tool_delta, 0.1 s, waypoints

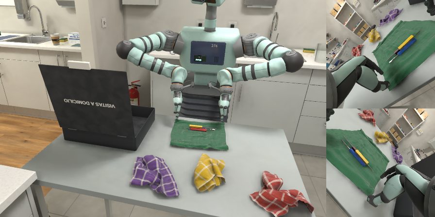R 77 551 1094, 0 100 0, -13 0 -99, 38, tips 15 6 104, 12 77 105, 6 37 62. L 287 552 1065, 0 100 0, 13 0 99, 13, tips 13 -21 104, 12 -57 105, 6 -36 62. Base. Camera 598, 0 43 90, 100 -1 0

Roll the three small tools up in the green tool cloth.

R501500500500500500522t499485500i501512499m500500500 L499500500500500500501t500501500i500499500m500500499 B500500500
